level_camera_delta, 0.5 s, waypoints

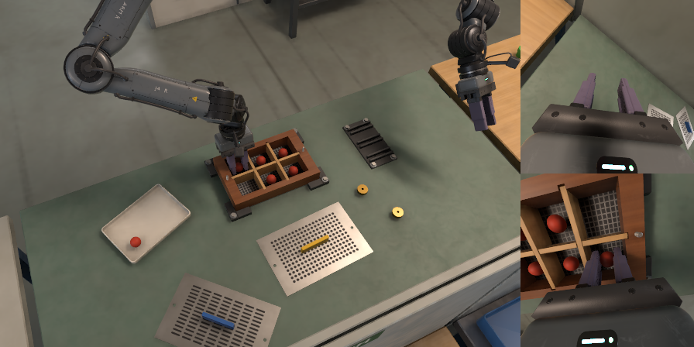R -64 1053 714, 8 98 -19, -91 -1 -41, 25. L 565 878 726, 28 64 -71, -72 -35 -60, 42. Base. Camera 1087, 0 84 55, 100 0 0

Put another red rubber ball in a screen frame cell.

R500508500500500499515 L500500500500501500500 B500500500
